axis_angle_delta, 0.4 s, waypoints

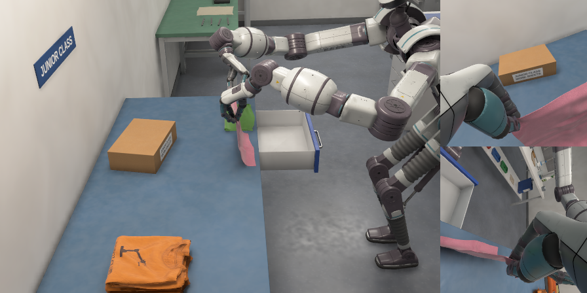R 852 120 1024, 29 50 -81, -87 48 -2, 0, tips 20 50 154, 25 65 155, 6 60 154. L 848 362 1037, 0 -26 -96, -100 -1 0, 0, tips 18 -47 154, 26 -63 155, 5 -60 154. Base. Camera 835 2038 1892, 4 -86 -51, -100 -2 -4

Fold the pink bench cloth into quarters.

right position: 3.2 -0.4 -1.9; rotation: 0.07 -0.95 0.31 2.1; thumb: 0.4 2.9 -1.2; index: 0.3 -2.0 -0.9; middle: 0.0 -0.8 -0.4
left position: 2.6 -0.3 -1.7; rotation: 0.30 0.16 0.94 0.8; thumb: 0.6 -2.8 -1.1; index: 0.3 1.9 -0.8; middle: 0.1 0.9 -0.5
